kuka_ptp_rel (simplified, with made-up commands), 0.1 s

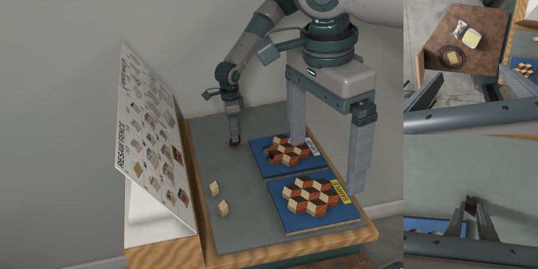R joints 60 78 -92 96 -101 59 -141, 455 -583 60, 0 0 -100, -31 -95 0, 26. L joints 120 31 -102 82 -65 98 -130, 647 197 549, 0 0 -100, 0 -100 0, 128. Torso joints 925. Base. Camera 965 610 955, -26 -79 -56, -91 39 -13

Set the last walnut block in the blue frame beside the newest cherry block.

R: PTP_REL {A1 0.42, A2 0.84, A3 0.59, A4 1.67, A5 0.21, A6 1.24, A7 4.69}
R: GRIP(13.9)
